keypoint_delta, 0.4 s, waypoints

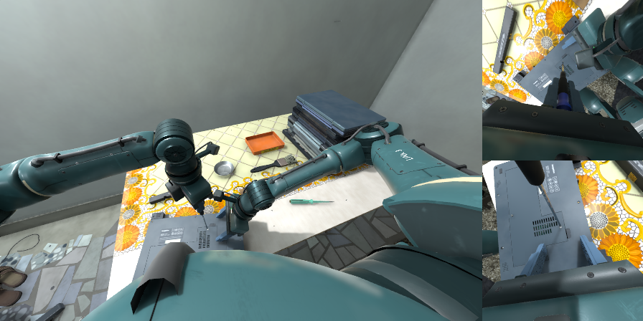R -69 534 227, -57 82 -5, -10 -1 99, 66. L -115 383 222, -1 100 0, 67 1 -74, 17. Base. Head -20 45. Camera 573, 0 71 71, 100 0 0

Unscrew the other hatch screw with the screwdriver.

R500502500500501496499501505 L502504500497500530507500469 B500500500
